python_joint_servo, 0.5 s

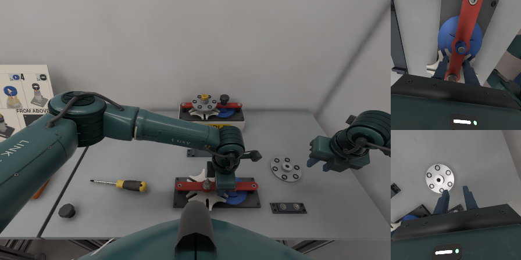R joints 33 75 -46 119 -120 80 62, 406 -368 109, 23 -9 -97, -35 -94 1, 33. L joints 79 0 -106 88 -102 74 1, 370 -76 50, 1 0 -100, -100 0 -1, 35. Torso joints 494. Base. Head 0 46. Camera 110 0 564, 70 0 -72, 0 -100 0
right.servo_j([0.578, 1.301, -0.800, 2.078, -2.094, 1.388, 1.075])
right.gripper.move(0.033)
left.servo_j([1.374, 0.007, -1.846, 1.542, -1.778, 1.295, 0.017])
left.gripper.move(0.035)
torso.move(0.494)
base.move(0.000, 0.000, 0.000)
head.move(0.001, 0.799)

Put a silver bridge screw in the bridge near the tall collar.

right.servo_j([0.541, 1.154, -0.893, 2.197, -2.058, 1.533, 1.086])
left.servo_j([1.476, 0.072, -1.792, 1.646, -1.691, 1.354, 0.036])
left.gripper.move(0.034)
torso.move(0.496)
head.move(0.003, 0.797)
